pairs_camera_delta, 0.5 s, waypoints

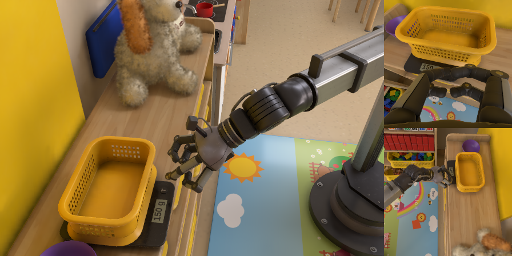R -46 101 780, -77 55 32, -14 -64 75, 0, tips 0 -1 146, 18 12 109, -18 11 108, -18 -11 108. Camera 1397, 0 -76 -65

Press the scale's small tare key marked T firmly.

position x=+0 y=+17 z=+15 grip=+1 thumb thumb_x=+0 thumb_y=+0 thumb_z=+1 index index_x=+0 index_y=-1 index_z=-1 middle middle_x=+0 middle_y=+1 middle_z=+0 ring ring_x=+0 ring_y=+0 ring_z=+0
